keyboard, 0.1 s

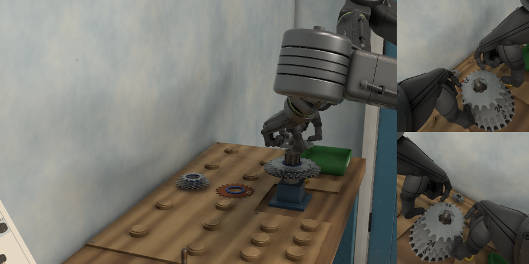R 222 371 1186, -14 96 -23, -89 -2 45, 27, tips 12 13 90, 13 67 91, 5 37 62, -9 34 56, -18 33 50. L 181 370 1122, 15 97 22, 78 2 -63, 27, tips 12 -12 90, 13 -67 91, 5 -37 63, -8 -34 56, -18 -33 50. Base. Camera 498, 0 28 96, 100 1 0

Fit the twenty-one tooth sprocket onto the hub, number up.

R> f1 x2 index 0 -2 1 L> x2
